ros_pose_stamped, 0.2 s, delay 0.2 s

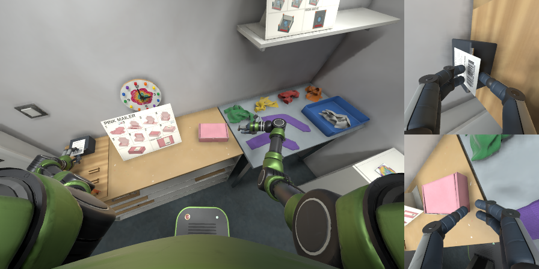R 649 -263 922, 37 45 -82, 2 -88 -47, 13, tips 0 -16 146, 12 15 147, -12 15 147. L 472 819 891, 80 29 -53, -50 -18 -85, 24, tips 0 21 145, 12 -20 146, -12 -20 146. Base. Camera 104 3 1686, 55 1 -83, 1 -100 0
right_pose: {position: {x: 0.6490, y: -0.2626, z: 0.9222}, orientation: {x: -0.952, y: 0.034, z: -0.184, w: 0.241}}
right_gripper: {position: 0.0131}
right_thumb: {thumb_x: 0.0000, thumb_y: -0.0155, thumb_z: 0.1457}
right_index: {index_x: 0.0115, index_y: 0.0146, index_z: 0.1465}
right_middle: {middle_x: -0.0115, middle_y: 0.0147, middle_z: 0.1465}
left_pose: {position: {x: 0.4723, y: 0.8194, z: 0.8910}, orientation: {x: -0.718, y: 0.501, z: -0.278, w: 0.396}}
left_gripper: {position: 0.0239}
left_thumb: {thumb_x: 0.0000, thumb_y: 0.0212, thumb_z: 0.1453}
left_index: {index_x: 0.0115, index_y: -0.0198, index_z: 0.1464}
left_middle: {middle_x: -0.0115, middle_y: -0.0197, middle_z: 0.1465}
base: {forward: 0.0000, left: 0.0000, turn_left: 0.000}

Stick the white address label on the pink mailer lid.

right_pose: {position: {x: 0.6492, y: -0.2624, z: 0.9222}, orientation: {x: -0.952, y: 0.034, z: -0.183, w: 0.241}}
right_gripper: {position: 0.0135}
right_thumb: {thumb_x: 0.0000, thumb_y: -0.0158, thumb_z: 0.1458}
right_index: {index_x: 0.0115, index_y: 0.0145, index_z: 0.1468}
right_middle: {middle_x: -0.0115, middle_y: 0.0147, middle_z: 0.1468}
left_pose: {position: {x: 0.4724, y: 0.8194, z: 0.8908}, orientation: {x: -0.718, y: 0.501, z: -0.278, w: 0.396}}
left_gripper: {position: 0.0116}
left_thumb: {thumb_x: 0.0000, thumb_y: 0.0147, thumb_z: 0.1453}
left_index: {index_x: 0.0115, index_y: -0.0124, index_z: 0.1464}
left_middle: {middle_x: -0.0115, middle_y: -0.0122, middle_z: 0.1465}
base: {forward: 0.0000, left: -0.0001, turn_left: 0.000}
